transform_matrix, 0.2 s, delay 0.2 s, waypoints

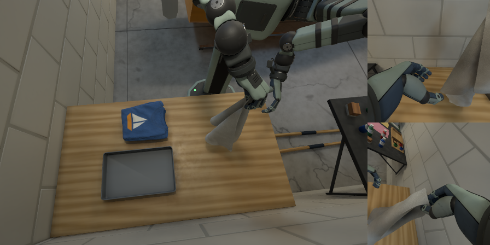R 580 -29 517, 7 11 -99, 54 83 13, 0, tips 14 34 103, 18 47 105, 4 46 104, -10 41 103. L 469 88 311, 45 -59 -67, -79 -62 1, 52, tips 12 -7 105, 18 -71 105, 3 -72 105, -11 -72 102. Base. Camera 855 -200 982, -35 -3 -94, -16 99 3
right matrix: -0.840 0.538 0.072 0.580 0.543 0.832 0.113 -0.029 0.000 0.134 -0.991 0.517; gripper: 0.000; thumb: 0.014 0.034 0.103; index: 0.018 0.047 0.105; middle: 0.004 0.046 0.104; ring: -0.010 0.041 0.103
left matrix: 0.416 -0.787 0.455 0.469 -0.520 -0.616 -0.591 0.088 0.746 0.010 -0.666 0.311; gripper: 0.052; thumb: 0.012 -0.007 0.105; index: 0.018 -0.071 0.105; middle: 0.003 -0.072 0.105; ring: -0.011 -0.072 0.102
base: 0.000 0.000 0.000

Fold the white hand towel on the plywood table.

right matrix: -0.839 0.539 0.072 0.580 0.543 0.832 0.112 -0.027 0.001 0.133 -0.991 0.518; thumb: 0.015 0.045 0.098; index: 0.017 0.038 0.102; middle: 0.004 0.045 0.103
left matrix: 0.412 -0.791 0.452 0.468 -0.524 -0.612 -0.593 0.089 0.746 0.007 -0.666 0.311; thumb: 0.013 -0.009 0.105; index: 0.018 -0.072 0.105; middle: 0.003 -0.071 0.105
